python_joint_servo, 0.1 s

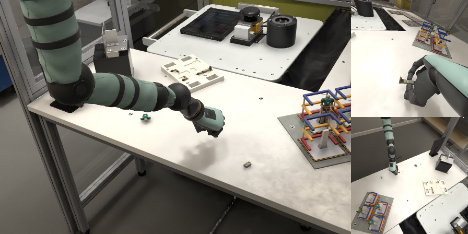R joints 16 -7 71 3 -28 36, 385 -96 43, 19 29 -94, 67 -74 -9, 0, tips 16 35 108, 22 55 109, 5 45 63, -12 43 55, -28 40 51. Torso joints 547. Base. Camera -482 -626 847, 65 49 -59, 55 -83 -8
arm.servo_j([0.288, -0.116, 1.245, 0.052, -0.492, 0.633])
arm.gripper.move(0.000)
arm.move_thumb(0.016, 0.035, 0.108)
arm.move_index(0.022, 0.055, 0.109)
arm.move_middle(0.005, 0.045, 0.063)
arm.move_ring(-0.012, 0.043, 0.055)
arm.move_little(-0.028, 0.040, 0.051)
torso.move(0.547)
base.move(0.000, 0.000, 0.000)

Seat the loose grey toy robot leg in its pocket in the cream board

arm.servo_j([0.162, -0.120, 1.262, 0.242, -0.520, 0.757])
arm.move_thumb(0.016, 0.040, 0.105)
arm.move_index(0.022, 0.050, 0.106)
arm.move_little(-0.027, 0.040, 0.051)
